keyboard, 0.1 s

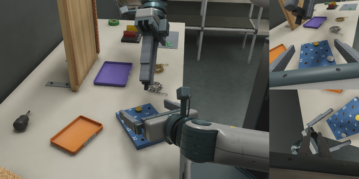R 27 358 604, -11 67 -73, 36 72 60, 20. L 27 470 621, -38 35 86, 92 3 39, 128. Camera 535, -1 54 84, 100 1 0

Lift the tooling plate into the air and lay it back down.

R> d1 f3 i4 e1 l1 x20 L> w1
